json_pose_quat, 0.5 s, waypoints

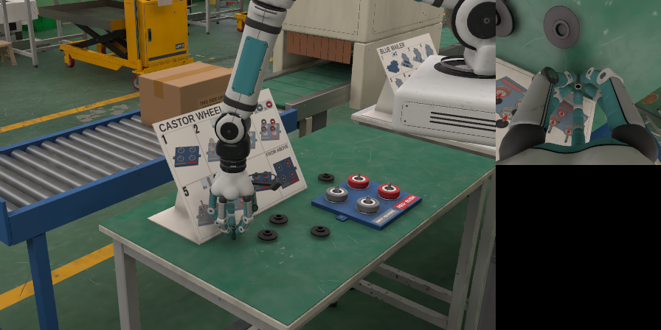R 525 135 36, 0 0 -100, 62 79 0, 23, tips 0 -20 147, 18 -6 147, 11 16 147, -12 16 147, -19 -6 147. Base. Camera -46 1240 722, 40 -83 -39, -90 -44 1
{"arm": {"position": [0.525, 0.135, 0.036], "rotation": [0.001, -0.326, -0.945, -0.002], "gripper": 0.023, "thumb": [0.000, -0.020, 0.147], "index": [0.018, -0.006, 0.147], "middle": [0.011, 0.016, 0.147], "ring": [-0.012, 0.016, 0.147], "little": [-0.019, -0.006, 0.147]}, "base": [0.000, 0.000, 0.000]}

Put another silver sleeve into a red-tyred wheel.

{"arm": {"gripper": 0.000, "thumb": [0.000, -0.010, 0.147], "index": [0.010, -0.003, 0.147], "middle": [0.005, 0.007, 0.147], "ring": [-0.006, 0.008, 0.147], "little": [-0.010, -0.003, 0.147]}}
